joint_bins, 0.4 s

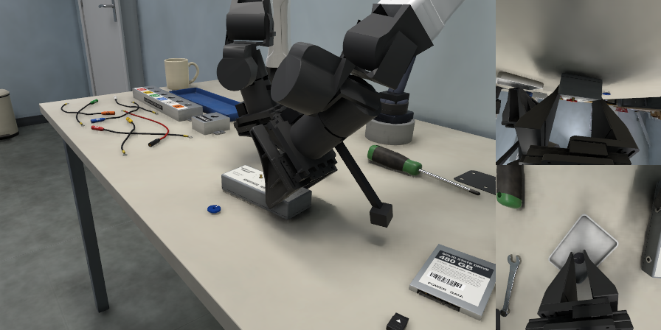R joints 39 18 111 48 70 108, 273 1 31, -19 30 -94, 92 38 -6, 19. L joints 18 13 119 22 51 -54, 395 110 21, 13 -70 -71, 99 16 2, 56. Camera 739 499 292, -53 -75 -39, -81 58 0

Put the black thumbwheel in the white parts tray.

128 133 133 117 128 128 30 128 128 128 128 128 128 155
